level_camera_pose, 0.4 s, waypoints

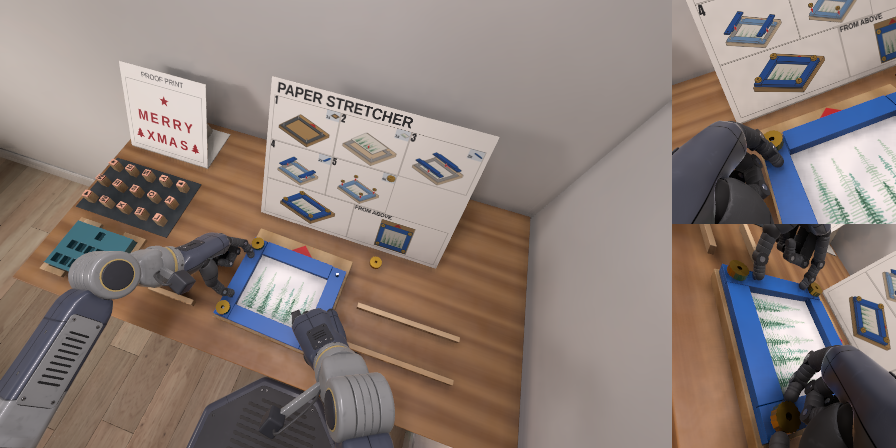R -23 635 84, -1 100 0, -44 0 90, 15, tips 16 26 106, 19 68 107, 6 44 69, -10 42 62, -21 41 56. L -171 624 217, 39 91 -16, -36 0 -93, 47, tips 17 -4 123, 15 -89 124, 7 -43 74, -10 -40 66, -21 -39 59. Base. Camera 1470, 3 88 47, 100 -4 0
R494659271499600500456500590015t500500500i500500500m500500500r500500500l500500500 L457656304539591484464500407047t500500500i500500500m500500500r500500500l500500500 B500500500

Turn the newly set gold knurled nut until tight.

R494659271499600500456500590008t487506500i511493500m500500499 L458658304539591485464500407048t496499500i500499500l500501500
